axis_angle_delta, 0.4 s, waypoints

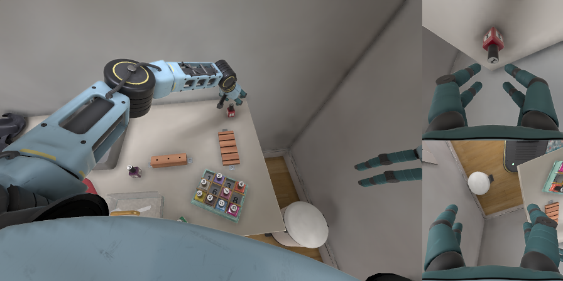R 317 -366 293, 0 0 -100, 0 100 0, 112, tips 19 -66 131, 19 66 131, -19 66 131, -19 -66 131. L 686 26 106, 47 -17 -87, 34 94 0, 38, tips 19 27 131, 19 -27 131, -19 -27 131, -19 27 131. Base. Camera 120 -13 640, 51 14 -85, 23 -97 -2

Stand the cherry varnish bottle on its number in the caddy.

right position: 0.0 0.0 0.0; rotation: 0.39 0.92 -0.06 0.1; thumb: 0.0 0.0 0.0; index: 0.0 0.0 0.0; middle: 0.0 0.0 0.0; ring: 0.0 0.0 0.0
left position: 0.0 0.1 -2.2; gripper: 1.7; thumb: 0.0 -1.0 -0.1; index: 0.0 1.2 -0.1; middle: 0.0 1.2 -0.1; ring: 0.0 -1.2 -0.1
base: 0.0 0.0 0.0
